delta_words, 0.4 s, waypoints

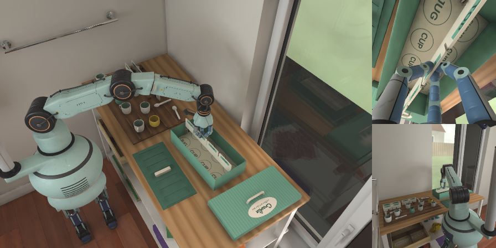R 72 1155 995, -3 100 -3, 82 4 57, 0, tips 0 -9 146, 5 5 146, -6 5 145. Base. Camera 1274, 0 73 68, 100 0 0

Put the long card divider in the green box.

R down 5 tipaway 0 open 20t500522487i477484479m523485481 B500500500
